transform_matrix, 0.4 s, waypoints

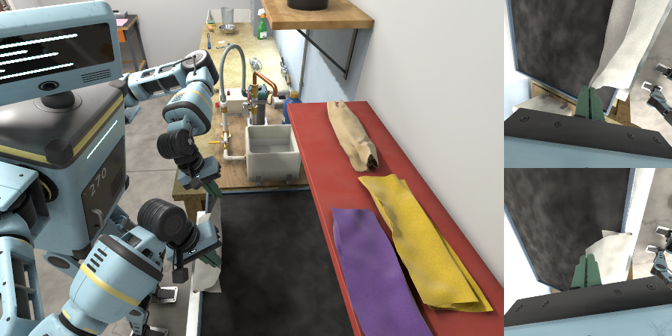R 470 -239 112, 39 15 -91, -85 -33 -42, 2. L 435 -23 113, 42 6 -91, -90 -13 -42, 2. Base. Camera 590 -599 746, -6 74 -67, 100 9 0
right matrix: 0.356 -0.849 0.391 0.470 -0.934 -0.326 0.145 -0.239 0.004 -0.417 -0.909 0.112; gripper: 0.002
left matrix: 0.148 -0.896 0.419 0.435 -0.989 -0.133 0.065 -0.023 -0.002 -0.424 -0.906 0.113; gripper: 0.002
base: 0.000 0.000 0.000

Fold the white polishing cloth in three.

right matrix: 0.358 -0.849 0.389 0.462 -0.934 -0.327 0.146 -0.241 0.003 -0.416 -0.909 0.106; gripper: 0.000
left matrix: 0.147 -0.896 0.419 0.427 -0.989 -0.132 0.064 -0.024 -0.002 -0.424 -0.906 0.108; gripper: 0.000
